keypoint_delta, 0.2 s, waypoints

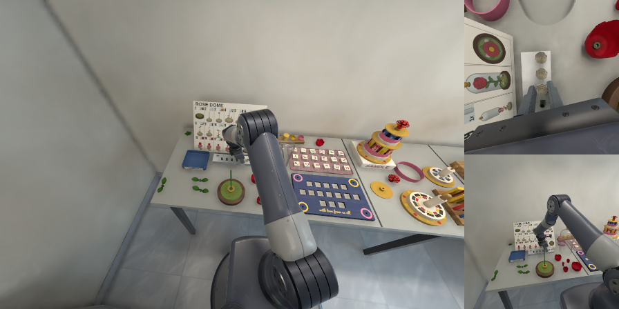R 59 742 577, 29 96 4, 15 0 -99, 25. Base. Head 6 50. Camera 779, 0 77 64, 100 0 0

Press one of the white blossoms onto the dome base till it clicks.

R500500500501500495499500504 B500500500
